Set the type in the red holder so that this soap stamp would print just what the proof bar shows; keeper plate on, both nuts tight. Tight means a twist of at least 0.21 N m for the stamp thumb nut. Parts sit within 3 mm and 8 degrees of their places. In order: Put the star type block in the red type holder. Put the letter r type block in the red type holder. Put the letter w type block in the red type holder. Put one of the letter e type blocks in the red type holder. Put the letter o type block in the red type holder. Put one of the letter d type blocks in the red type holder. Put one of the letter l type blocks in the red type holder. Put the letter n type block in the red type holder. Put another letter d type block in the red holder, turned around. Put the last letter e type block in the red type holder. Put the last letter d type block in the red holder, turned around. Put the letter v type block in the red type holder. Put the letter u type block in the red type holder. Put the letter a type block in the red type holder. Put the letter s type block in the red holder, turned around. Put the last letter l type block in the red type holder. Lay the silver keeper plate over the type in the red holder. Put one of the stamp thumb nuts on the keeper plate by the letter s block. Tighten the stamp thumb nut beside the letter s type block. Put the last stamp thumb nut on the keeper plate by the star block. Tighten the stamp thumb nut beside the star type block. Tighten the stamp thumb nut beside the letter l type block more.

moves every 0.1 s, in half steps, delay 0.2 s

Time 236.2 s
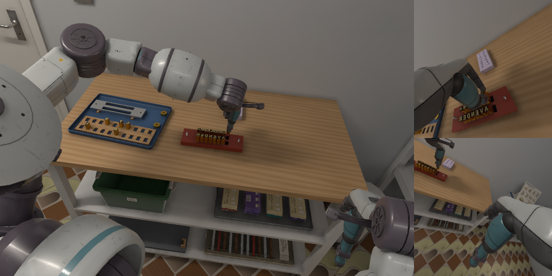C544 R588649333499600500543500590119t521487652i530630654m506630655e557673232 L533685464500600500497500400001t521457653i524426655m509444579e419601439

hold
L499504503499498498500
L498508505
L499510504500498500500
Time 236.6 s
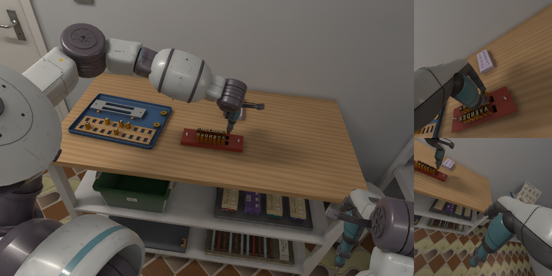C544 R588649333499600500543500590119t521487652i530630654m506630655e557673232 L533685464500600500497500400001t522457653i524426655m509444579e420601439

L501510502
L502510499
L499512498
L500512500
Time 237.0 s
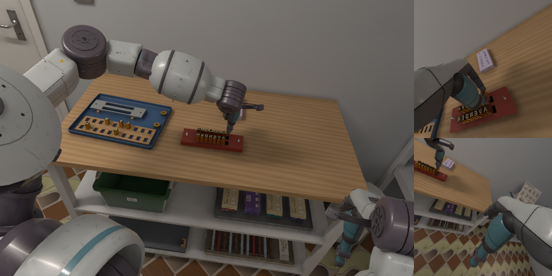C544 R588649333499600500543500590119t521487652i530630654m506630655e557673232 L533688465500600500499500400001t522457653i524426655m509444579e420602439

L498512501
L500510500
L500510500
L500510500e502502499
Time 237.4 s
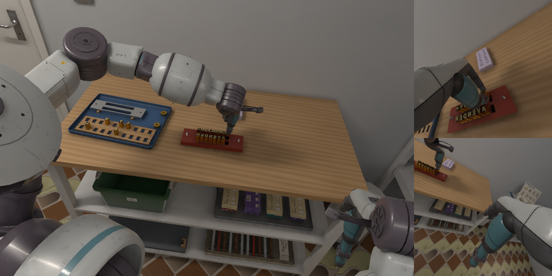C544 R588649333499600500543500590119t521487652i530630654m506630655e557673232 L533690465500600500499500400001t522457653i524426655m509444579e420604440

L500512500e502502499
L500512500e502502499
L500512500e504502499
L500510500e502502499
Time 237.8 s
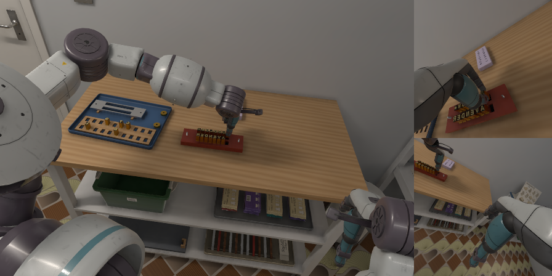C544 R588649333499600500543500590119t521487652i530630654m506630655e557673232 L533692465500600500499500400001t522457653i524426655m509444579e420605440

L500510500
L500500500
hold
hold
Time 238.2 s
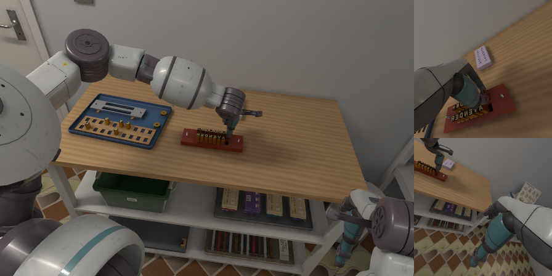C544 R588649333499600500543500590119t521487652i530630654m506630655e557673231 L533694464501600500499500400001t522457653i524427654m509444579e421605439

hold
hold
hold
L498494501
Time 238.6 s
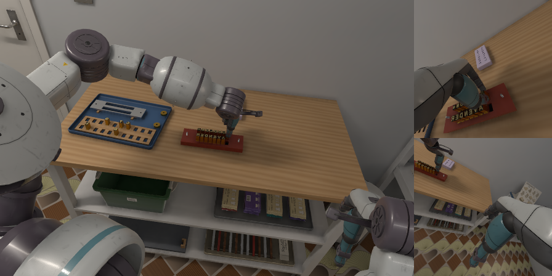C544 R588649333499600500543500590119t521487652i530630654m506630655e557673232 L533694464500600500499500400001t522457653i524426654m509444579e421605439

L500490500
L500490500
hold
hold
